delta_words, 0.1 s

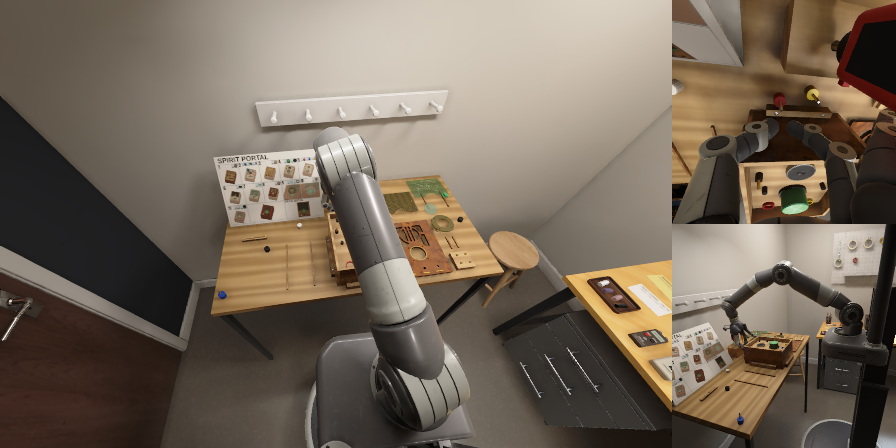R 17 722 676, 16 98 -14, 97 -12 22, 9, tips 0 -19 174, 30 122 160, 0 13 175, -30 121 160. Base. Head -5 50. Camera 823, 0 77 64, 100 0 0

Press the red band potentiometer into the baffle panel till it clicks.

R left 1 down 12 near 1 tipaway 0 open 13t500495502i500504496m500508502r500504497 B500500500 E500500
